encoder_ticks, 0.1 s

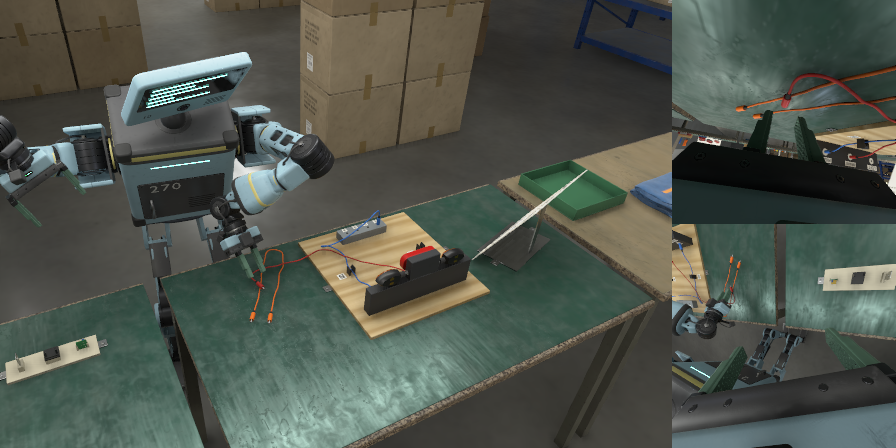R joints 149 67 -81 103 -52 103 -150, 418 -306 1165, 4 41 -91, 35 -86 -37, 110. L joints 137 18 -129 137 48 -92 -34, 432 150 852, 66 24 -71, -34 94 0, 32. Torso joints 371. Base. Camera 1623 -102 1897, -75 31 -58, 36 93 4
3743,2809,1132,3224,1455,3215,342,110,3604,2256,582,3611,2594,1004,1661,32,371,0,0,2048

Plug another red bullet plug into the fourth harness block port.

3743,2810,1132,3224,1455,3214,342,110,3601,2257,580,3609,2591,1006,1662,32,371,0,0,2048
